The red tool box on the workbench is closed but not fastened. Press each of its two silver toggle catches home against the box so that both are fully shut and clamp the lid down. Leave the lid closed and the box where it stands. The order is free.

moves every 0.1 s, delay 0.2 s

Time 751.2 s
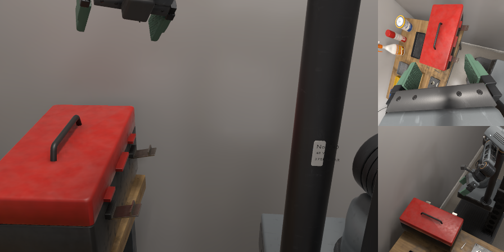C524 R476528399461573556591521536094e578504385

hold
R500502500
R500507500e500507500
R500515500e500516500
R500521500e500522500
R500526500e501522500
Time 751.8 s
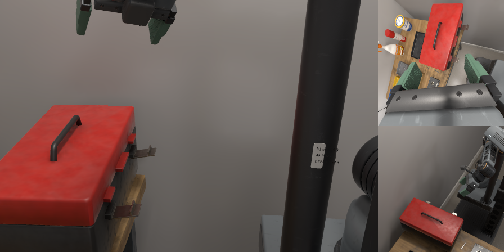C524 R476531399461573556591521536094e579507385

R500526500e501521500
R500523500e501521500
R500520500e500521500
R501520500e500521500
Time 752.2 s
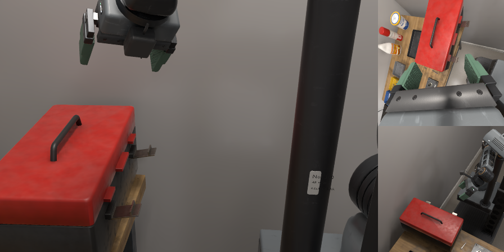C524 R476543399461573556591521536094e579516385

R500520500e500521500
R500522500e500521500
R500521500e500521500
R500520500e500521500
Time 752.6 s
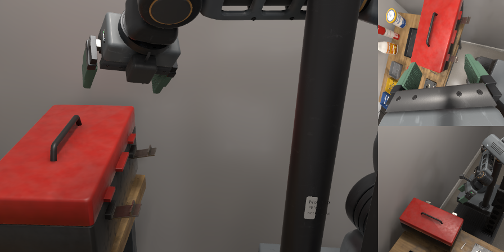C524 R476552399461573556591521536094e579524385

R500519500e500521500
R500519500e500521500
R501514500e499520500
Re499512500
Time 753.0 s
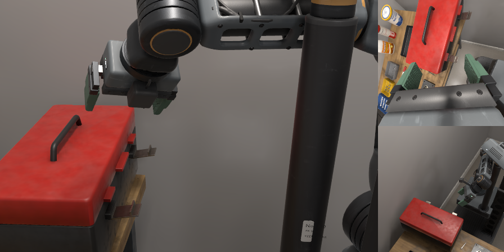C524 R476559399461573556591521536094e579533385

R500501500
hold
hold
hold
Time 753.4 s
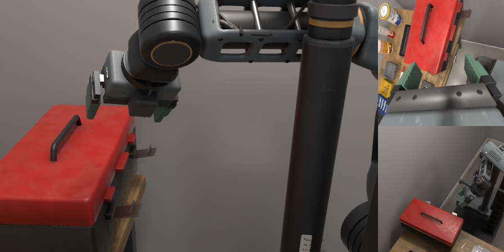C524 R476560399461573556591521536094e578536385

R506507501497501501500
R512514503494501502500
R520524505490502503500
R526533506486502504500
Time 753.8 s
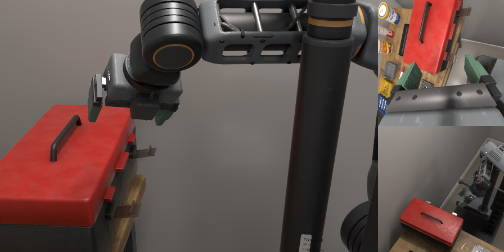C524 R479564400460575552591525534094e582536386

R529541506483503505500
R530544506482503505500
R527546505482504505500
R524547505482504505500
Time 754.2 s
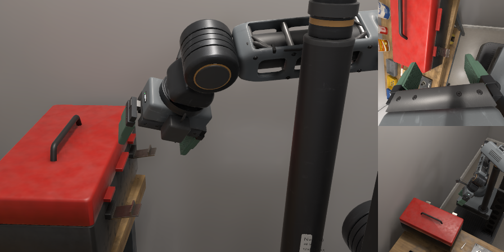C524 R491581402456583535590538523094e596537387

R519550505482503505500
R514551504482503505500
R508550502483503504500
R502546501484503504500
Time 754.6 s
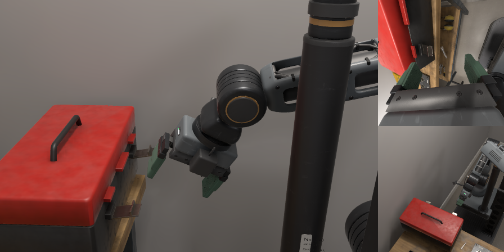C524 R498600404451585518587548509094e604539383

R497536501487502503500
R496524500492501503500
R497512500496501502500
hold
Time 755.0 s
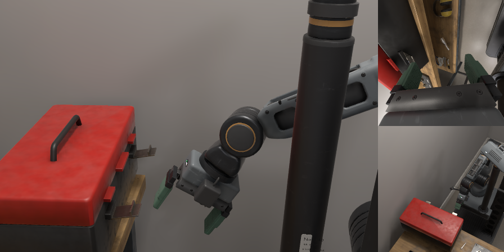C524 R498615404447585504585553497094e599538382

R500500500
hold
R499502500
R494512501
R489522502
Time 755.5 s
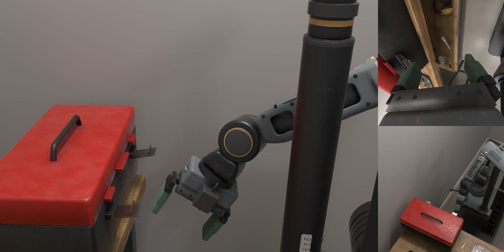C524 R497616404447585503584553495094e598537382

R485522503
R484512502
R488496501
R494482500
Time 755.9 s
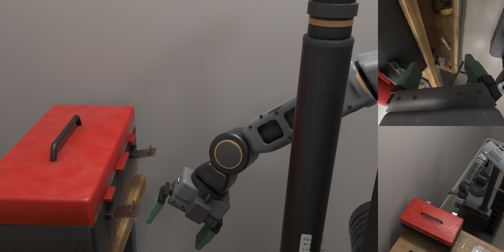C524 R492624405447585503585553496094e588536385

R496475500500500500500
R493474501
R487475501500500501500
R482475501500500502500
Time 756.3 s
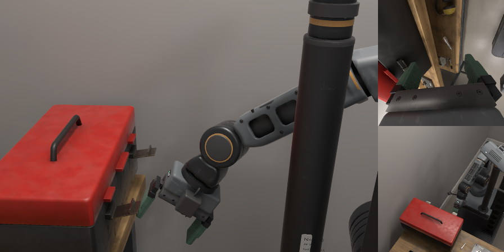C524 R490617405447585503585553495093e590536384

R481471501500500503500
R482466501500501504500
R479466501500500505500
R473472501500500505500
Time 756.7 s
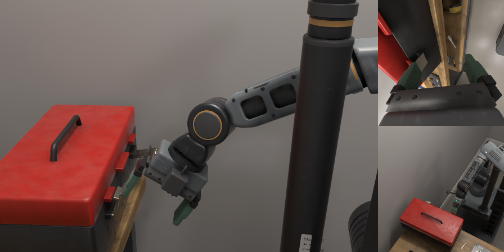C524 R482605406444583503583556496094e588536385

R468483502500500504500
R465493502500500503500
R468503501500500502500
R474509501
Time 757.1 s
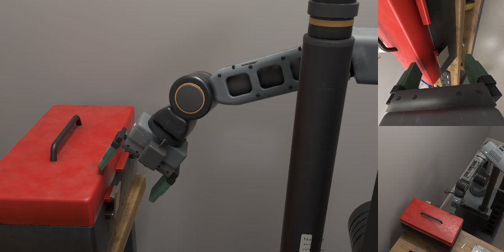C524 R469595407439579503579561495094e580536387

R486508501
hold
hold
hold
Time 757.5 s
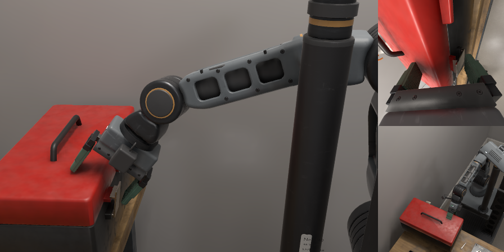C524 R462598407439579503579561495094e573537388

R500503500500500500470
R500505500
R500505500
hold
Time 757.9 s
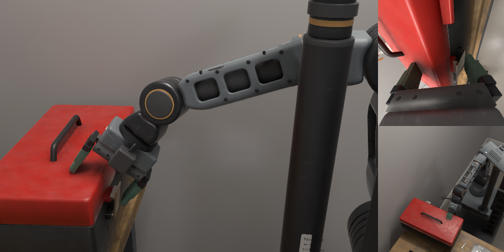C524 R462598407438579504578562495094e573537388

hold
hold
hold
hold
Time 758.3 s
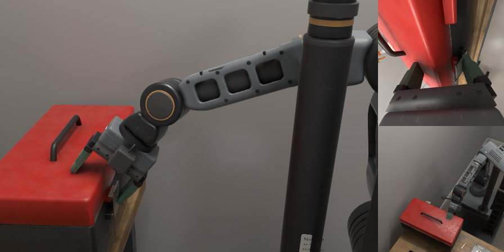C524 R461597407436577504577564496078e574537388

hold
hold
R505505501500500497523
R511498504
R523494513500500496500
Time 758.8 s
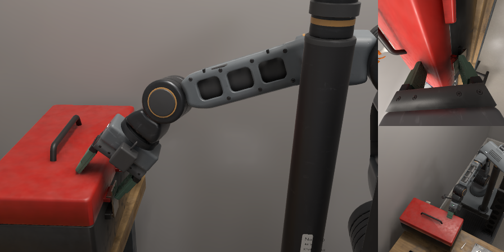C524 R462597407437577504577563496070e575537388

R534492524
R538497532500500497500
R538505538
R535512541499500497500
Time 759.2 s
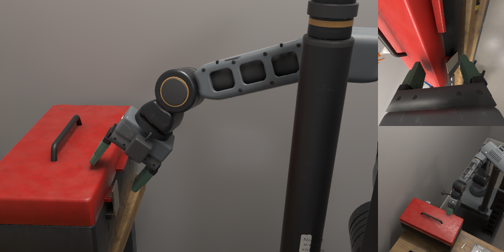C524 R472594414439580504579561496086e583536386

R533515543
R530518544500500497500
R528520545
R526523545500500497500
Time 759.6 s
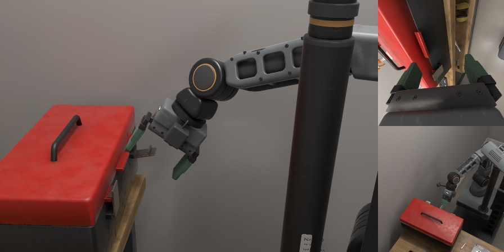C524 R487599431442581503581558495093e585536385

R523524546
R519525544501501498500
R515525540501501498500
R510521530
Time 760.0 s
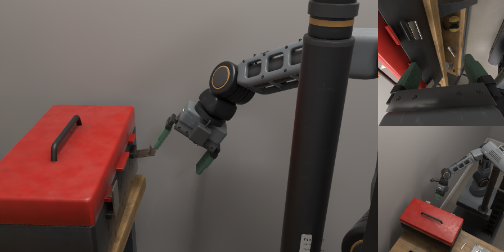C524 R497608449445583502583555495093e579536391

R506516521500500498500
R503508510
hold
hold
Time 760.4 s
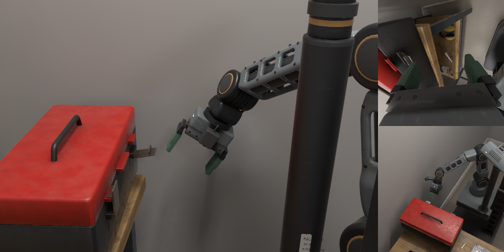C524 R502616461447585503585553495093e574537398

hold
hold
R493512499
R486522499
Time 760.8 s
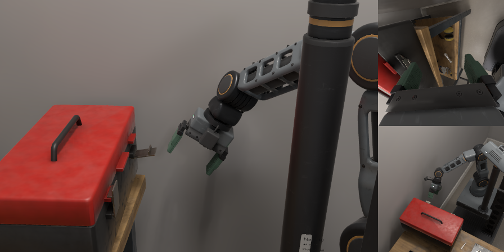C524 R501617461447585503585553495093e574537398

R481522499
R483511499
R488496499
R493482501
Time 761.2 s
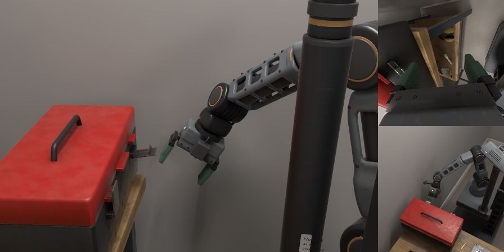C524 R495624460447585503585553495093e569539403

R495475500
R493474500
R487475500500500501500
R483475501500499503500
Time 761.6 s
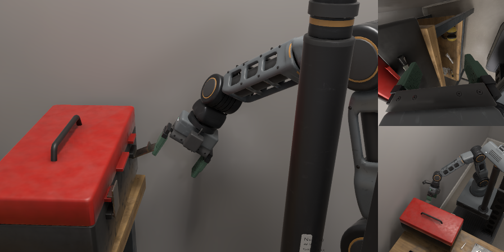C524 R492615460447585503585553495093e570538401

R482471501500499504500
R482467501500500504500
R478466501500500505500
R473471501500500505500
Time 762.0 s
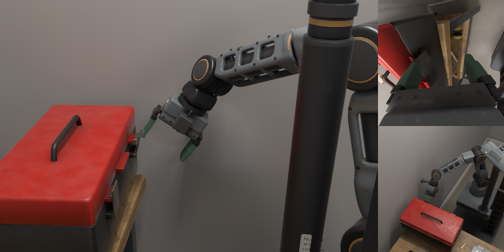C524 R485603461443582503582557496093e570539400

R468482501500500504500
R466493501501500503500
R468504502
R474509501
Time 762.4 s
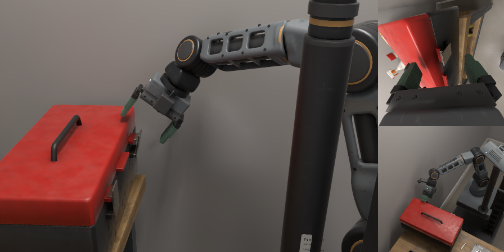C524 R472595461439579503579561496093e565540403

R486508501
R496503500
hold
R500500500
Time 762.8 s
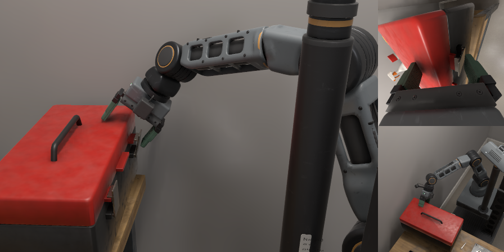C524 R465598462439579504579562496093e560542406

R500501500500500500470
R500503500
R500505500
hold
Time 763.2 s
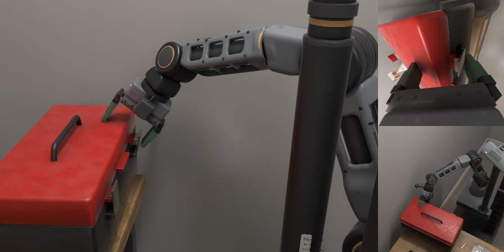C524 R465598462438579504579562496093e560542406

hold
hold
hold
hold
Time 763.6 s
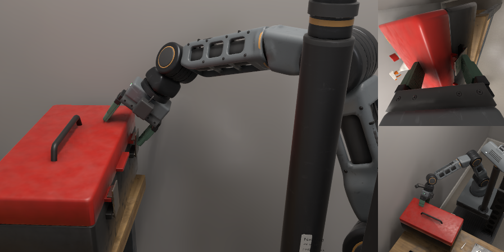C524 R465597462437578504577563496074e560542406

hold
hold
R500510501500500498493
R500510500500500498504
hold
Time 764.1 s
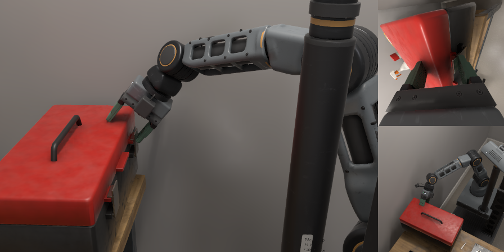C524 R465597462437577504577563496069e560542406

hold
R503504500500499497526
R507497500
R514483500500500497500
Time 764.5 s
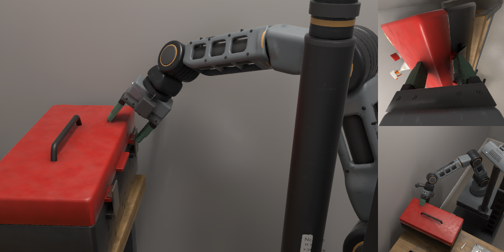C524 R466597462437578503578563496075e561542406

R524470499
R533465499500500497500
R537464498500500497500
R537467498500500497500
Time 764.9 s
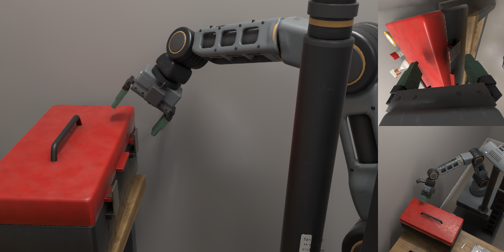C524 R475587461440580503580560496094e567539402

R533471498
R525479499
R517486500500500499500
R509494500
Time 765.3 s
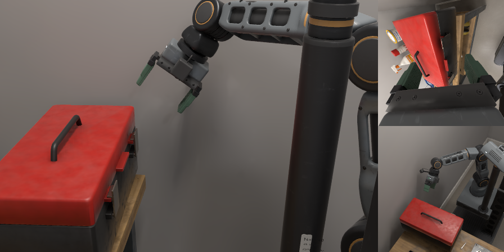C524 R488575461442581503581558496094e574537396

R503498500
hold
hold
hold
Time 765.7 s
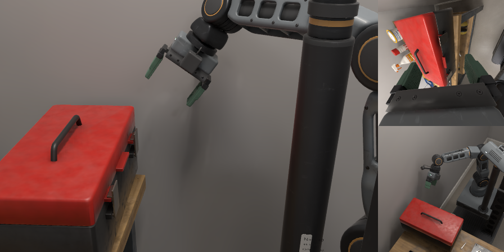C524 R490573460442582503582558496094e576537395

hold
hold
hold
hold
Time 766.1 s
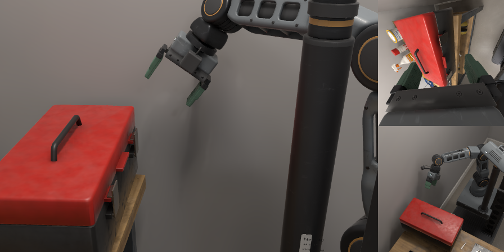C524 R490573460443582503582558496094e575537395

hold
hold
hold
hold
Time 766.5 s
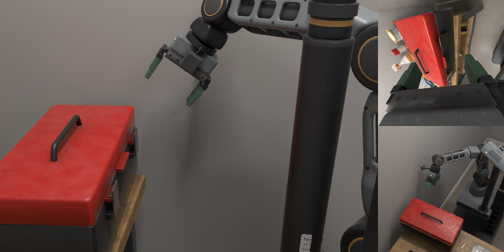C524 R490573460443582503582558496094e575537395

done
